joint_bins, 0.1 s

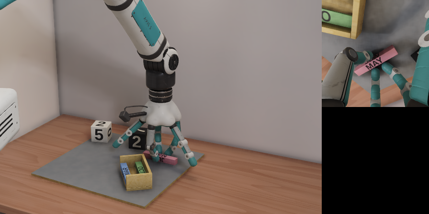R joints 28 66 73 0 41 -5, 618 -303 27, 0 0 -100, 92 -39 0, 27, tips 0 -21 147, 113 -37 129, 13 17 147, -12 17 147, -113 -37 129. Torso joints 764. Base. Camera -652 -427 618, 94 9 -34, 10 -100 1

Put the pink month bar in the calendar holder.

128 126 129 128 129 128 42 128 128 128 128 128 128 128 128 128 128 128 128 128 128 128 128 128 128 128
